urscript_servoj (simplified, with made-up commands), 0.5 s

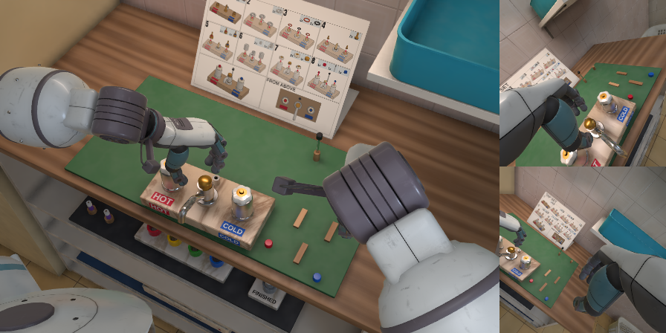R joints 147 45 -73 119 91 -85 49, 621 -53 366, 1 -1 -100, 88 47 0, 42, tips 21 27 153, 30 89 155, 5 90 155. L joints 116 81 -63 140 73 -79 53, 569 293 160, 0 0 -100, -99 11 0, 50, tips 21 -22 153, 34 -93 155, 9 -93 154. Torso joints 279. Base. Camera 237 -276 1043, 38 46 -80, 76 -65 -1
right: servoj([2.5729, 0.7886, -1.2784, 2.0752, 1.5853, -1.4910, 0.8525])
right: rq_move(165)
right: set_thumb([0.021, 0.027, 0.153])
right: set_index([0.030, 0.089, 0.155])
right: set_middle([0.005, 0.090, 0.155])
left: servoj([2.0250, 1.4176, -1.1032, 2.4370, 1.2668, -1.3776, 0.9209])
left: rq_move(148)
left: set_thumb([0.021, -0.022, 0.153])
left: set_index([0.034, -0.093, 0.155])
left: set_middle([0.009, -0.093, 0.154])
set_torso([0.279])
set_base([0.000, 0.000, 0.0000])

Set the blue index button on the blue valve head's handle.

right: servoj([2.5741, 0.7895, -1.2768, 2.0756, 1.5870, -1.4911, 0.8527])
right: set_thumb([0.022, 0.027, 0.153])
left: servoj([2.0353, 1.1126, -1.1410, 2.4023, 1.1785, -1.4567, 0.9969])
left: rq_move(147)
set_torso([0.278])
set_base([0.000, 0.000, -0.0002])
